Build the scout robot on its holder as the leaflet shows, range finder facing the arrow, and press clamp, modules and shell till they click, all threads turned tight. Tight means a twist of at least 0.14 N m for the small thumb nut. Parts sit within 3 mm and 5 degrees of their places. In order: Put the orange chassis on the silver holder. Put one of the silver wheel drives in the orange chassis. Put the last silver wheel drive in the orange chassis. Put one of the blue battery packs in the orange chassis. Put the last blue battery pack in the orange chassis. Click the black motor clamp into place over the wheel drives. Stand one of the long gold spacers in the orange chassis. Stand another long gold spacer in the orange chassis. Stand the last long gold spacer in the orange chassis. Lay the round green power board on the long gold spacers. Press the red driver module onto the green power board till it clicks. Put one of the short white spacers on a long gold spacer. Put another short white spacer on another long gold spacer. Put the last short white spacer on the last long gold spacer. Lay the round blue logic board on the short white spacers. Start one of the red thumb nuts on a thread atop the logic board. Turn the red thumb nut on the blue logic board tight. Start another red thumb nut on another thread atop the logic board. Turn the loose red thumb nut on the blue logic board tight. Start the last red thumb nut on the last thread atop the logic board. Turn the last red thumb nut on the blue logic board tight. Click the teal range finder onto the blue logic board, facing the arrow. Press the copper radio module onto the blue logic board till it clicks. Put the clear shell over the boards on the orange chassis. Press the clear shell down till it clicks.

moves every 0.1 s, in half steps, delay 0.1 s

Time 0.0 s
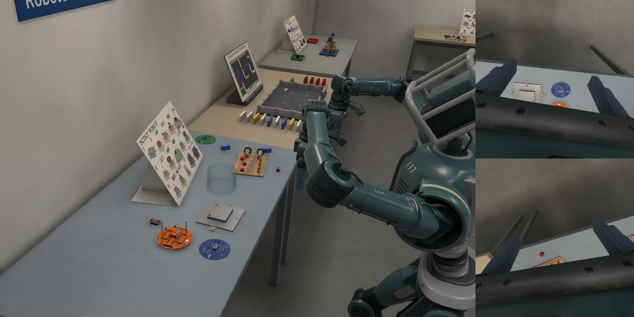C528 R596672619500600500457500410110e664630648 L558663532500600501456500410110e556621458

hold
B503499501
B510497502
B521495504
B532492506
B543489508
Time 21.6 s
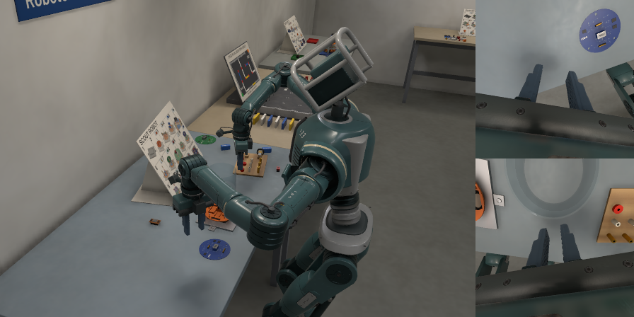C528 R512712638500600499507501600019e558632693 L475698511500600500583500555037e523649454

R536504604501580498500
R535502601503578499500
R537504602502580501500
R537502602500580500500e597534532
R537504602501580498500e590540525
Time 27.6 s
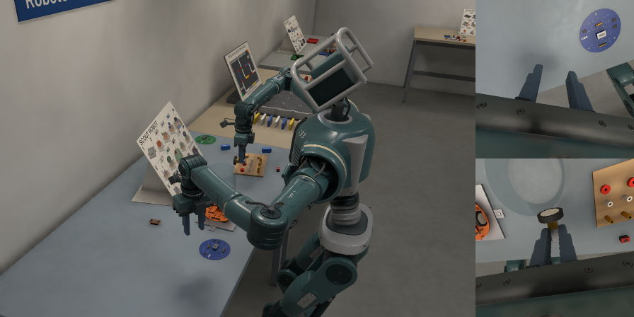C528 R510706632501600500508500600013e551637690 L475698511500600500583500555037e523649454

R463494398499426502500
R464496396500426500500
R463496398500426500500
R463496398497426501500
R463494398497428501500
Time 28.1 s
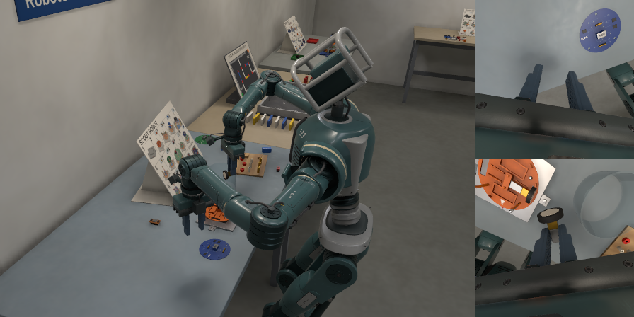C528 R501705605501600500444500583013e532638669 L475698511500600500583500555037e523649454

R465498399500430500500
R466504404500432500500
R472522423499444502500
R482542449499462502500
R489554473499478502500
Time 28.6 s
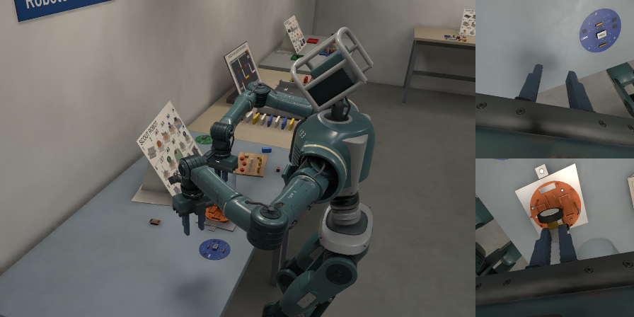C528 R492707581501600500408501539013e523644648 L475698511500600500583500555037e523649454

R495556489
R498554499
R499550502500500500500
R499536502
R500518500
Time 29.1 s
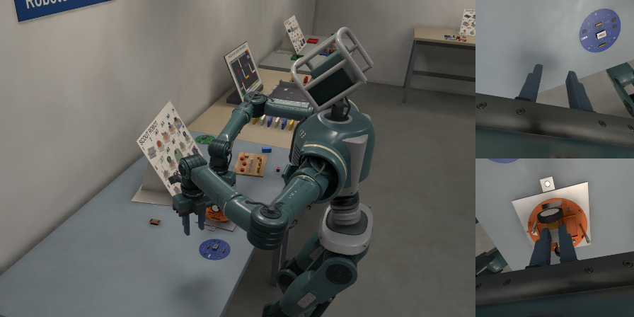C528 R491721579501600500405501532013e522651646 L475698511500600500583500555037e523649454

hold
hold
hold
R500502500
R500504500
R500510500
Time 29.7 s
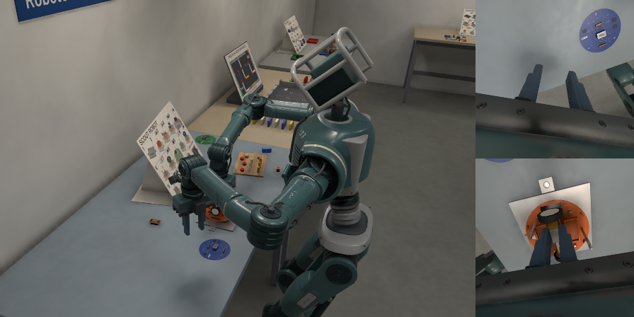C528 R491723579501600500405501533013e522651646 L475698511500600500583500555037e523649454

R500514500
R501520498
R501522498
R500522500
R499520502
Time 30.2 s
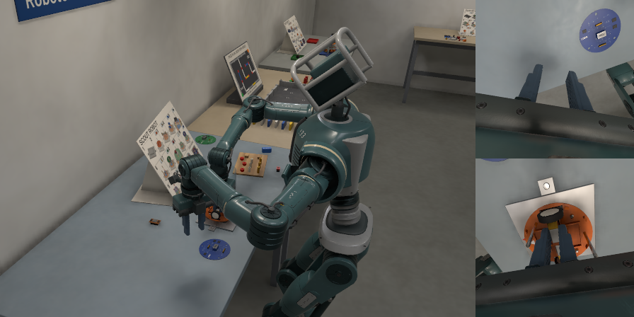C528 R491728579501600500405501533013e521654645 L475698511500600500583500555037e523649454

hold
R500504500
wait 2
R500502500500500500510
R500502500500500500506
hold
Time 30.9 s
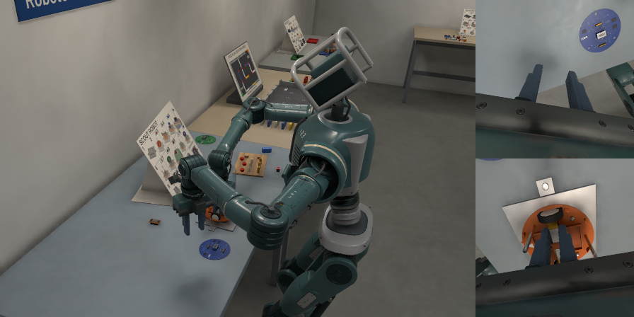C528 R491729579501600500405501533021e521655645 L475698511500600500583500555037e523649454

hold
hold
hold
R500478500
R500458500
R500446500
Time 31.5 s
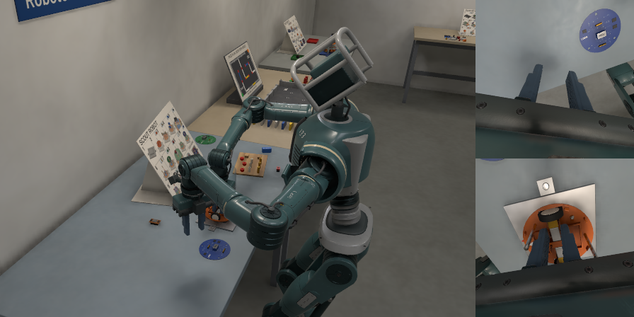C528 R491725579501600500405501533019e522653646 L475698511500600500583500555037e523649454

R502446501500502500500
R504442512500506500500e505460513
R510444528500514500500
R521458555500530500500
R529476578500544500500
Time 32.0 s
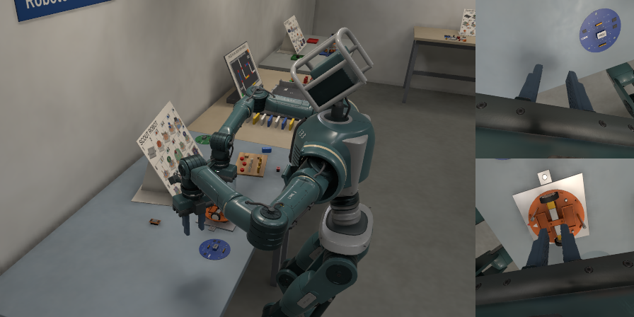C528 R494711585500600500410501543019e524644653 L475698511500600500583500555037e523649454

R534492596500552500500
R536500600501554498500
R537504602501556498500
R537504602500556500500
R538504604500556500500
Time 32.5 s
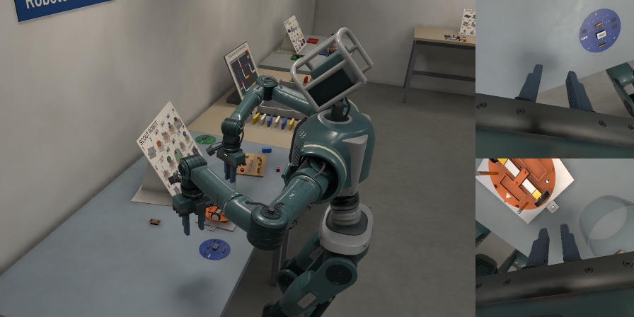C528 R503711611500600499441500581019e537641677 L475698511500600500583500555037e523649454

R538504604501556498500e572494578
R538504604501556498500e579494573
R538504601501554498500e584500569
R538504601500554500500e591504565
R537502602500556500500
